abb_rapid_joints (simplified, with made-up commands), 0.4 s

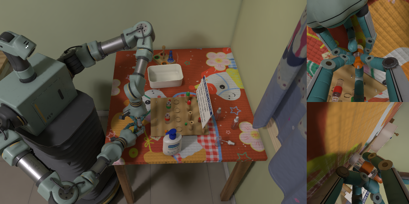R joints 73 14 -108 103 -152 10 -144, 394 203 22, 1 92 -40, 0 40 92, 30, tips 0 28 102, 19 9 152, -19 8 151. L joints 113 44 -125 127 -109 78 -114, 395 211 72, 1 0 -100, -99 -17 -1, 14, tips 0 14 145, 9 -9 145, -17 -6 146. Torso joints 251. Base. Camera 836 -369 1102, -33 54 -77, 87 48 -3
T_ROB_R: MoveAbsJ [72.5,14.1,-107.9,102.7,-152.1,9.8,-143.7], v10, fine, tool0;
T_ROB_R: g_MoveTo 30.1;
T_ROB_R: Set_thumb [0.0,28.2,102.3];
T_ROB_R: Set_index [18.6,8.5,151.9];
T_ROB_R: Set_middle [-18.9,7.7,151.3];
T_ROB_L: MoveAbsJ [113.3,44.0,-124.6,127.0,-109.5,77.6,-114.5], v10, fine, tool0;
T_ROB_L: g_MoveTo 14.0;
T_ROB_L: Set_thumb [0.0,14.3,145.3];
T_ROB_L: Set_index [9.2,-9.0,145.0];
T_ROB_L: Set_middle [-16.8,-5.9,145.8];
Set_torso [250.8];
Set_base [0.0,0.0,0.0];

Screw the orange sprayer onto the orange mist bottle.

T_ROB_R: MoveAbsJ [72.5,14.0,-108.1,102.7,-152.1,10.0,-143.7], v10, fine, tool0;
T_ROB_R: g_MoveTo 15.3;
T_ROB_R: Set_thumb [0.0,28.3,102.3];
T_ROB_R: Set_index [-0.4,0.7,143.6];
T_ROB_R: Set_middle [-1.1,1.7,144.5];
T_ROB_L: MoveAbsJ [113.8,43.3,-126.5,126.5,-108.6,76.0,-130.6], v20, fine, tool0;
T_ROB_L: g_MoveTo 0.0;
T_ROB_L: Set_thumb [0.0,2.1,139.1];
T_ROB_L: Set_index [-2.3,4.6,136.2];
T_ROB_L: Set_middle [5.8,-2.9,135.3];
Set_base [-0.1,0.1,0.0];
